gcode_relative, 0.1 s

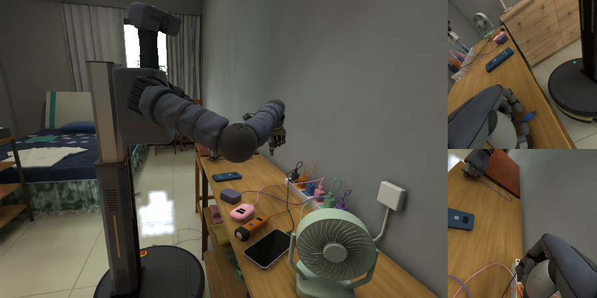R 537 -102 174, 13 -2 -99, 37 93 3, 0, tips 21 44 80, 17 48 124, 6 43 75, -10 40 66, -22 38 60. L 328 331 -5, -11 -4 -99, -10 100 -3, 10, tips 18 -30 106, 18 -65 108, 7 -44 74, -10 -40 66, -22 -39 60. Base. Camera 182 -942 442, 17 95 -28, 99 -17 3

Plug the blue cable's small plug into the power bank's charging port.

T2 G91 G1 X0.0 Y0.0 Z0.0 A0.0 B0.0 C0.0 S7.7
T2 M100 (thumb) -0.5 -3.4 0.2
T2 M100 (index) 0.0 4.1 0.0
